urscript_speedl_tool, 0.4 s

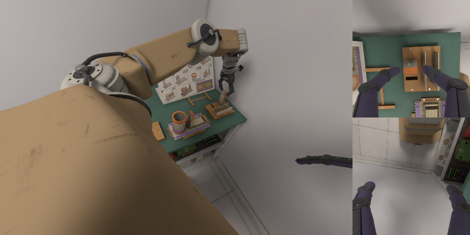R 372 319 38, 0 100 0, -51 0 86, 126, tips 0 -74 146, 0 74 147. L 290 462 556, 22 97 9, 39 -1 -92, 40, tips 0 29 146, 0 -28 147. Base. Head 59 52. Camera 586, 0 79 61, 100 0 0

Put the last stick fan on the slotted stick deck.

speedl(in_tool([0.002, 0.001, -0.001, 0.00, 0.00, 0.00]), a=5) # right
rq_move(0) # right
set_thumb([0.000, 0.000, 0.000]) # right
set_index([0.000, 0.000, 0.000]) # right
speedl(in_tool([-0.001, -0.002, 0.012, 0.00, 0.00, 0.00]), a=5) # left
rq_move(173) # left
set_thumb([0.000, 0.000, 0.000]) # left
set_index([0.000, 0.000, 0.000]) # left
set_base([0.000, 0.000, 0.000])
set_head([0.00, 0.00])
